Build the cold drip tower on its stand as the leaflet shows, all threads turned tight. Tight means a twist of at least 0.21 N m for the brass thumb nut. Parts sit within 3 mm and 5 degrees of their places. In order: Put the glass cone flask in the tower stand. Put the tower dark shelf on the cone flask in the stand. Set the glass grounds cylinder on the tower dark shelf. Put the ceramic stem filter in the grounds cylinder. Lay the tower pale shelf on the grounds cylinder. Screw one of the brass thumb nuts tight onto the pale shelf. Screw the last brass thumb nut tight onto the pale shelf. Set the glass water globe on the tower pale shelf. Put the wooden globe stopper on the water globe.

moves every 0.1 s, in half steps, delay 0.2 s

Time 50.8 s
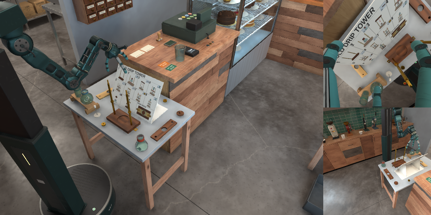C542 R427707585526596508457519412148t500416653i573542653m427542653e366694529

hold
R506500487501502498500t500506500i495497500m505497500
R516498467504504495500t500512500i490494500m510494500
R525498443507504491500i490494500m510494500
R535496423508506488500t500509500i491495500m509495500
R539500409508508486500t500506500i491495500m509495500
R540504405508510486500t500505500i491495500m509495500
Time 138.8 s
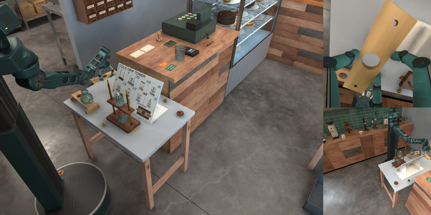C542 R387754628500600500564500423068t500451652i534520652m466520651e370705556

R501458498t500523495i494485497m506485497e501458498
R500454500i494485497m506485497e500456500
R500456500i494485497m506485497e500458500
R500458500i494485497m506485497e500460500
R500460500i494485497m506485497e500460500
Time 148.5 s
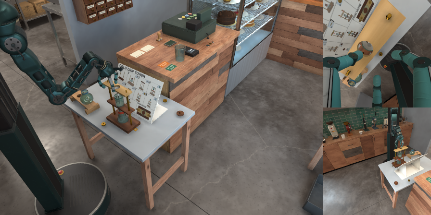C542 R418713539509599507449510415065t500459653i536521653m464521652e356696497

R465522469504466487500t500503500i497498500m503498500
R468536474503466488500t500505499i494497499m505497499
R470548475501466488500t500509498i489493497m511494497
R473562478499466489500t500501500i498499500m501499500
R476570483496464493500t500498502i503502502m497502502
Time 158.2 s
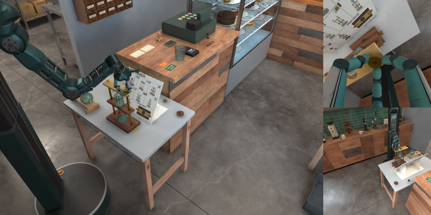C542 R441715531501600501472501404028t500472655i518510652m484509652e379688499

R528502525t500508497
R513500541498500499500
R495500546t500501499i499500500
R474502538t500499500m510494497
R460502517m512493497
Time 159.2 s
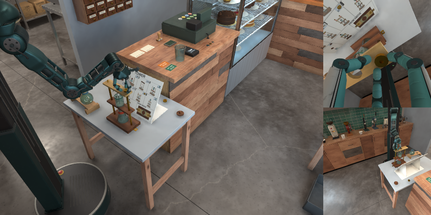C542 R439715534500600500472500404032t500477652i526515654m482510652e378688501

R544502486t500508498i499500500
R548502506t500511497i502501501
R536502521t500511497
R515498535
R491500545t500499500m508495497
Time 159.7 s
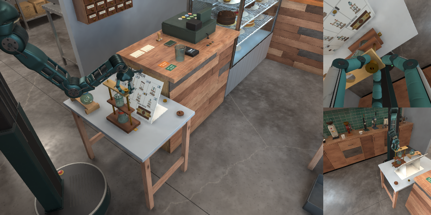C542 R446715531499600500472500404032t500477652i518511651m475515654e382686500

R471502542t500497501m512493496
R461504520m514492495
R459502492
R466504467m501500500
R480504453i489494497m497502502
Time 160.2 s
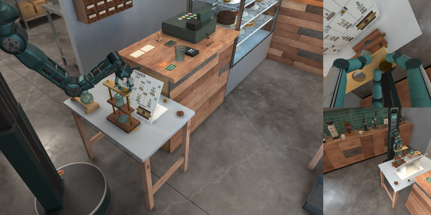C542 R442715538502600500472500404033t500478652i527515654m482510651e380686503

R504500457i488493496
R527500470i494496498
R544502486t500508498i499500500
R549502504t500511497i502501501
R536502521t500511497
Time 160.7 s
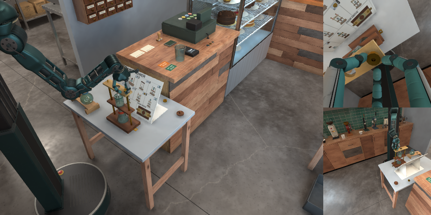C542 R441715531500600501472501404032t500469654i517510651m481511652e379688499

R515498535m502499499
R493498546t500499500m508495497
R472502540m512493496
R461502520t500497501m513492496
R459502490
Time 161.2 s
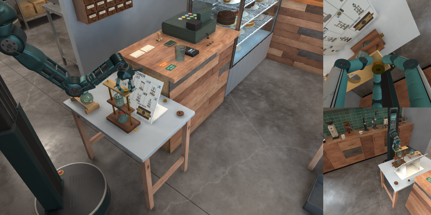C542 R445715536500600500472500404032t500479652i519511652m473515654e383684502

R466504467m501500500
R480504455i489494497m497501501
R505500460i488493496
R529500471i494496498
R544502486i499500500
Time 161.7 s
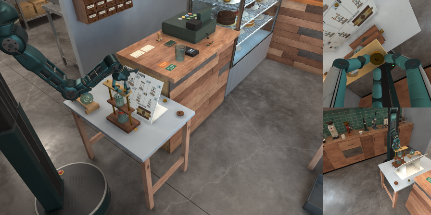C542 R439715532500600501472501404031t500473654i521512652m482511652e377688500

R549504504t500511497i502501501
R536502521t500511496
R515498535
R494498544t500499500i501501500m508495498
R472502540m512493497
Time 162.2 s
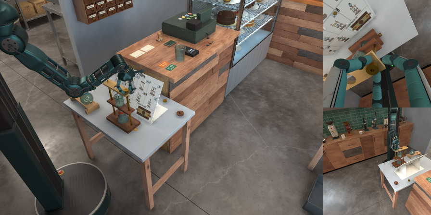C542 R446715532499600500472500404033t500480651i519511652m472516654e383685500

R461502520m513492496
R460502493t500498501
R466502467m500500499
R480502453i489494497m497502501
R504500457i488493497
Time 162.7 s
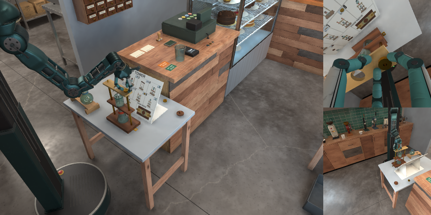C542 R441715537501600500472500404033t500477652i529517654m484509651e379687502

R529502471i494496498
R544504486t500508497i499500500
R548502506t500511497i502501501
R536502521t500511496
R515498535t500507498
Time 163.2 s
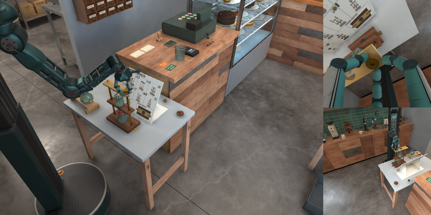C542 R444716531500600500472500404031t500472654i517510651m480511652e380687499

R496500536t500499500m508495498
R480502517m512493497
R479502494m513492496
R489500488t500498501m511494496
R496498491
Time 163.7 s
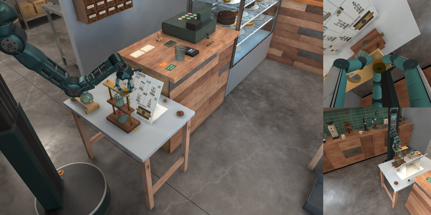C542 R443716535500600500472500404030t500478651i519511652m477513654e382685502

Ri500500499
hold
R499500510
R494500527m503498498
R486500527m502499499
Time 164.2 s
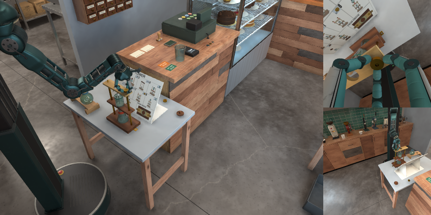C542 R442715534500600500471500404028t500477652i520511652m482510652e380687501

R474500505i496498499
R472502482i492495498m498501501
R485502465i489493497m496502502
R507500462i488493497
R528500468i491495497
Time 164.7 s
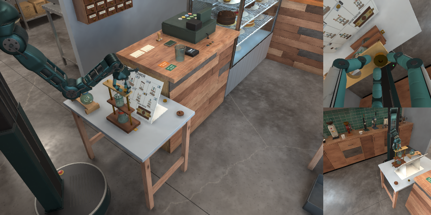C542 R439716534501600500471500404031t500477652i525515653m484509651e377688501

R542502483t500506498i499499499
R544504505t500510497i503502501
R533504524t500511497
R514500539
R491500547t500501500
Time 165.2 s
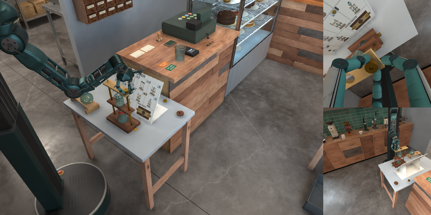C542 R446716531499600500472500404030t500477652i518510651m477514653e382686500

R472502540t500498501m511494497
R461504518t500497501m513493496
R459502492
R463504469m501499499
R480504455i490494497m498501501
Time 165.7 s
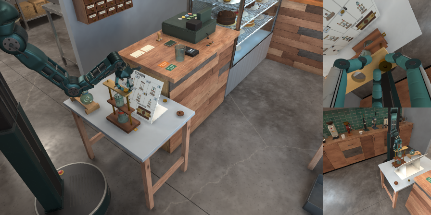C542 R442715538502600500472500404033t500478652i527515654m482511652e380686502

R504500457i488493496m497502501
R527500470i493496498
R544504486t500508498i499500500
R551504504t500511497i502501501
R536504521t500511496
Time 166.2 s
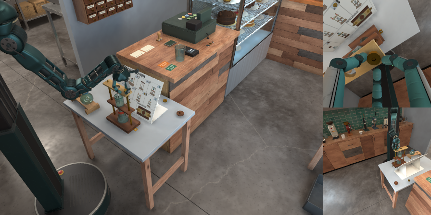C542 R441715531500600500472501404032t500469655i517510651m480511652e378688499

R514498537
R491498545t500499500m508495498
R471502542m513493497
R461504520m514492496
R459502492
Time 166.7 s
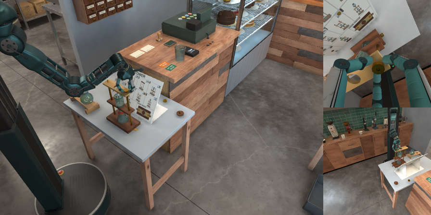C542 R445715536500600500472500404032t500479651i519511652m473515654e383685502

R467504472i494497498m501500500
R485504466i489494497m497502501
R502500471i488493496
R503500474i490494496
R512502474
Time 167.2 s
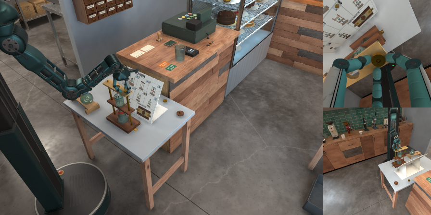C542 R439716533500600500472501404030t500476652i523513653m482510652e377688501

R528502475i498499499
R534502483t500508498i502501501
R525502501t500511497i504502502
R514500517t500512497
R517498521t500510497
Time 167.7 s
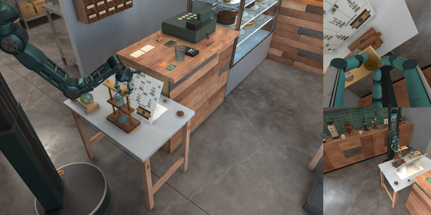C542 R444716530500600500472500404030t500471654i517510650m481511652e380687499

R517498528
R507500540t500502499
R495502538t500496501m509495497
R484502518t500495502m513492496
R477502502t500495501m514492495
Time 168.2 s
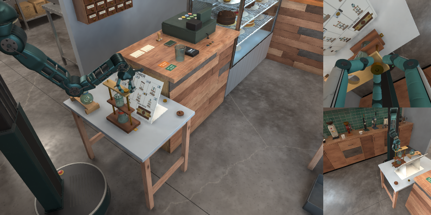C542 R446716536499600500472500404032t500482651i519511652m471517655e384684502

R474500503m511493496
R470500502t500499500m508495497
R463500489
R469502477i492495497m499501500
R490504476i488493496m495503502
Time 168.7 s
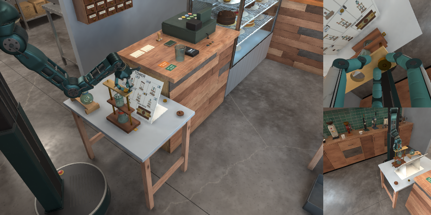C542 R441716537501600500472501404031t500477652i528516654m485508650e379687502

R509502477i487493495m494503502
R510500474i489494496
R512500472i492495497
R526502474
R534502485t500508498i501501501
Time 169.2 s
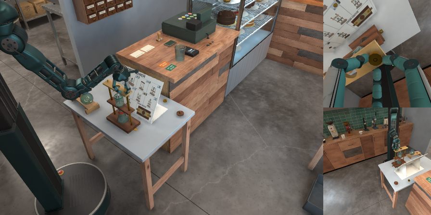C542 R440716531500600501472501404030t500471654i517510650m481511652e378688499

R525502501t500511497i504503502
R514502517t500512496i505503502
R517500520t500510497
R518500526
R508500538t500502499m505497499
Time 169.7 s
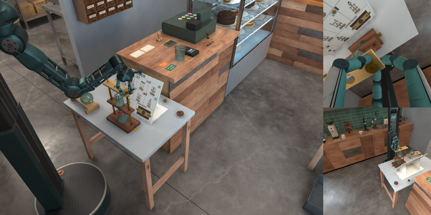C542 R445716531500600500471500404029t500478652i518510651m477513653e382686500

R494502534t500496501m509495498
R483504508t500495502m513492497
R480502484m513492496
R487500482t500498501m511494496
Rt500499500m508495497
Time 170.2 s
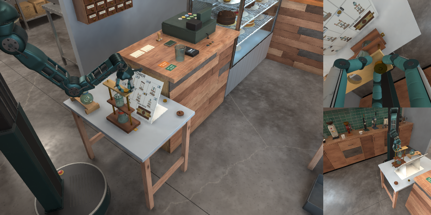C542 R444716536500600500472500404030t500479652i519511652m477513653e382685502

hold
hold
R505500512m504498498
R503498520m503498498
R493498523
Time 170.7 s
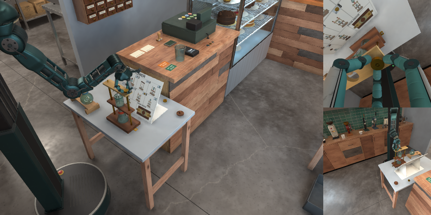C542 R442716534500600500471500404027t500477652i520511652m482510652e380687501

R484498520m503498498
R473500507m502499499
R470502489i491495497m499501500
R485502479i488493496m496502502
R504500478i486492495
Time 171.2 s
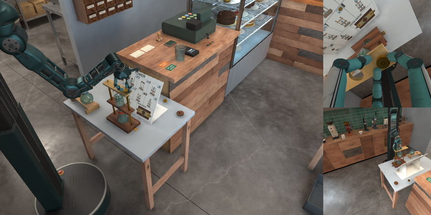C542 R440716536501600500471500404033t500477652i529517654m484509650e378687502

R509500476i487493496
R506500473i490494497m498501501
R518500474
R533502480t500507498i497498498
R531502494t500511497i503501501
